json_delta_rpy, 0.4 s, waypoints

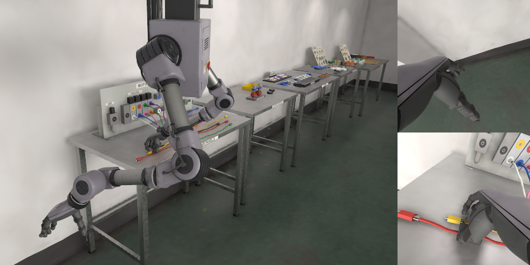R 252 -397 0, 19 29 -94, 79 -61 -3, 11, tips 15 28 108, 22 64 110, 5 44 74, -11 40 66, -27 37 60. L 312 390 63, 0 0 -100, -100 0 0, 96, tips 15 12 123, 26 -105 124, 5 -106 125, -16 -106 122, -40 -102 103. Base. Camera -229 1215 764, 12 -93 -36, -99 -14 2

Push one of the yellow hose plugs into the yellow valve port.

{"right": {"position": {"x": -5.9, "y": 4.2, "z": -8.9}, "rotation": {"roll": 1.1, "pitch": 0.3, "yaw": -0.6}, "grip": 0.02, "thumb": {"thumb_x": 0.1, "thumb_y": 4.8, "thumb_z": 0.1}, "index": {"index_x": -1.4, "index_y": -8.7, "index_z": 0.1}, "middle": {"middle_x": 0.0, "middle_y": -0.8, "middle_z": -0.4}, "ring": {"ring_x": -0.2, "ring_y": 0.0, "ring_z": -0.4}, "little": {"little_x": -0.5, "little_y": -0.1, "little_z": 0.1}}, "left": {"position": {"x": -1.0, "y": 1.8, "z": 0.5}, "rotation": {"roll": 0.1, "pitch": 0.0, "yaw": 0.0}}, "base": {"forward": 0.1, "left": 0.0, "turn_left": 0.0}}
